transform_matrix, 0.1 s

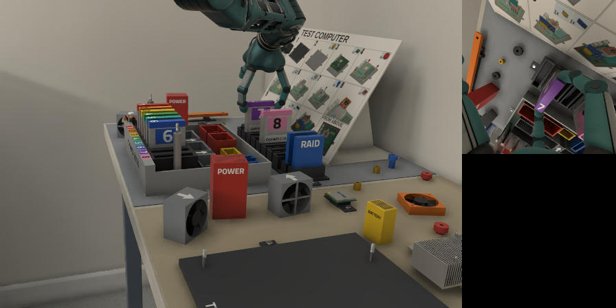R 473 459 101, -3 26 -97, 11 -96 -26, 123, tips 0 -116 131, 40 23 154, -40 23 154. Base. Camera 161 -608 331, 22 92 -32, 98 -22 3
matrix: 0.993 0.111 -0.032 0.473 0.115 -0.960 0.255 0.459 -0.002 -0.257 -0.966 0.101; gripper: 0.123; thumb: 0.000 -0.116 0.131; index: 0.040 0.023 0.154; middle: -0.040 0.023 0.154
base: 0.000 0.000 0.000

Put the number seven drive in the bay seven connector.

matrix: 0.993 0.112 -0.033 0.473 0.116 -0.960 0.256 0.460 -0.003 -0.258 -0.966 0.114; gripper: 0.108; thumb: 0.000 -0.116 0.132; index: 0.021 0.012 0.150; middle: -0.022 0.013 0.150
